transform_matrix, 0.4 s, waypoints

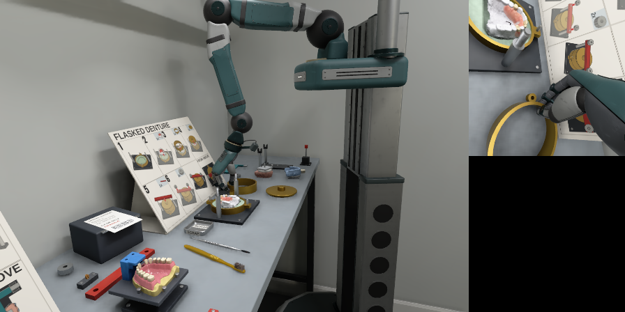R 389 10 19, -20 -25 -95, 89 35 -28, 0, tips 16 41 124, 22 54 125, 4 55 125. Base. Camera 314 1044 364, 5 -97 -22, -100 -4 -4
matrix: -0.408 0.891 -0.201 0.389 0.900 0.355 -0.253 0.010 -0.154 -0.284 -0.946 0.019; gripper: 0.000; thumb: 0.016 0.041 0.124; index: 0.022 0.054 0.125; middle: 0.004 0.055 0.125
base: 0.000 0.000 0.000

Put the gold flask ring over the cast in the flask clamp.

matrix: -0.408 0.890 -0.205 0.389 0.900 0.354 -0.254 0.010 -0.154 -0.288 -0.945 0.046; thumb: 0.020 0.074 0.105; index: 0.019 0.033 0.114; middle: 0.005 0.043 0.119
